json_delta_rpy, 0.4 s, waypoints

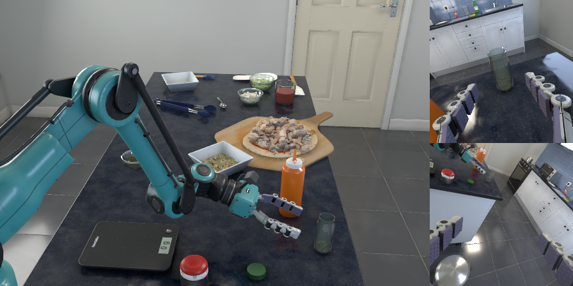R 400 -65 261, 52 77 -37, 85 -44 29, 116. L 598 592 74, 93 -13 -34, -14 -99 0, 80. Camera 473 -328 763, -7 88 -46, 100 8 0

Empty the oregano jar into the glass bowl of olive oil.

{"right": {"position": {"x": 0.3, "y": 0.1, "z": -0.2}, "rotation": {"roll": 0.1, "pitch": 0.0, "yaw": 0.0}}, "left": {"position": {"x": 83.4, "y": -13.9, "z": -36.5}, "rotation": {"roll": 0.3, "pitch": 0.5, "yaw": -0.5}}}
